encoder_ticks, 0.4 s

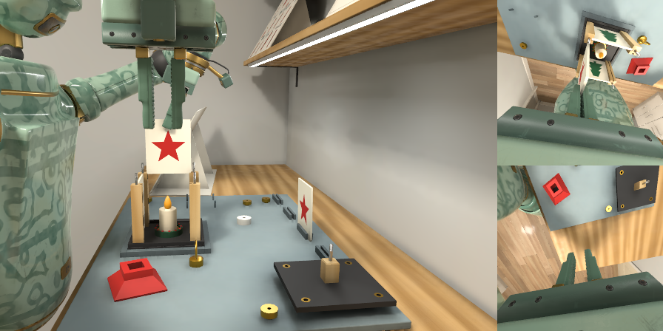R joints 140 64 -91 117 -116 147 -90, 360 -299 294, 0 0 -100, 100 0 0, 19. L joints 126 34 -89 108 -89 129 -146, 346 122 256, -37 0 -93, 0 -100 0, 3. Torso joints 275. Base. Camera 388 -738 322, 15 97 -18, 99 -15 2
3646,2781,1013,3379,725,3726,1020,19,3484,2433,1041,3276,1040,3512,390,3,275,0,0,2048

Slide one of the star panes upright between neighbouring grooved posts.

3646,2781,1013,3379,725,3726,1020,19,3472,2438,1040,3288,1037,3498,399,0,275,0,0,2048
